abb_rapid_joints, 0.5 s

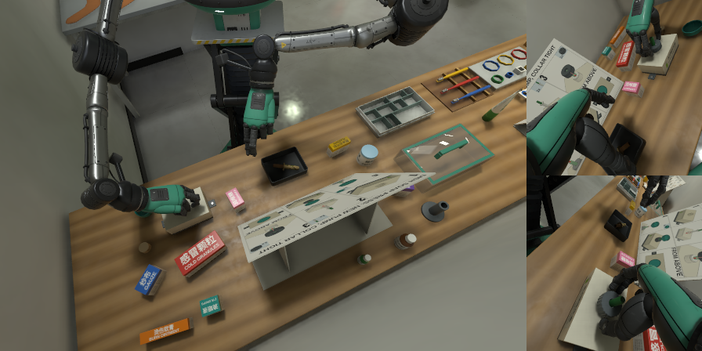R joints 56 21 -52 42 88 -85 -101, 525 -164 878, 0 -1 -100, -31 95 -1, 50, tips 15 14 124, 24 79 125, 7 79 125, -10 40 66, -21 39 59. L joints 65 46 -94 133 26 -80 82, 350 53 968, -1 1 -100, -98 19 2, 96, tips 15 13 123, 24 -106 124, 7 -106 125, -10 -40 66, -22 -39 59. Torso joints 377. Base. Camera 764 99 1517, -46 -4 -89, 0 100 -4
T_ROB_R: MoveAbsJ [55.6,21.4,-52.3,41.7,88.4,-84.5,-100.8], vmax, fine, tool0;
T_ROB_R: g_MoveTo 50.1;
T_ROB_R: Set_thumb [14.9,14.3,124.3];
T_ROB_R: Set_index [23.7,79.3,125.4];
T_ROB_R: Set_middle [6.7,79.3,125.4];
T_ROB_R: Set_ring [-9.7,40.3,65.8];
T_ROB_R: Set_little [-21.5,39.2,59.1];
T_ROB_L: MoveAbsJ [65.0,46.0,-93.6,132.6,25.5,-79.8,81.9], vmax, fine, tool0;
T_ROB_L: g_MoveTo 96.0;
T_ROB_L: Set_thumb [14.8,12.5,122.8];
T_ROB_L: Set_index [23.7,-105.6,124.3];
T_ROB_L: Set_middle [6.7,-106.1,125.4];
T_ROB_L: Set_ring [-10.2,-40.2,66.1];
T_ROB_L: Set_little [-21.7,-38.8,59.4];
Set_torso [377.0];
Set_base [0.0,0.0,0.0];

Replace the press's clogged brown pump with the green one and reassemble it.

T_ROB_R: MoveAbsJ [56.8,20.0,-52.8,39.0,88.0,-86.0,-102.9], vmax, fine, tool0;
T_ROB_R: g_MoveTo 41.1;
T_ROB_R: Set_thumb [14.9,20.3,124.3];
T_ROB_R: Set_index [23.7,73.3,125.4];
T_ROB_R: Set_middle [6.7,73.3,125.4];
T_ROB_R: Set_ring [-9.8,40.5,65.6];
T_ROB_R: Set_little [-21.3,39.3,59.1];
T_ROB_L: MoveAbsJ [65.0,46.1,-93.6,132.6,25.6,-79.7,81.9], vmax, fine, tool0;
T_ROB_L: Set_thumb [14.9,12.5,122.8];
T_ROB_L: Set_index [23.7,-105.2,124.4];
T_ROB_L: Set_middle [6.6,-105.4,125.3];
T_ROB_L: Set_ring [-10.2,-40.2,66.0];
T_ROB_L: Set_little [-21.5,-39.2,59.3];
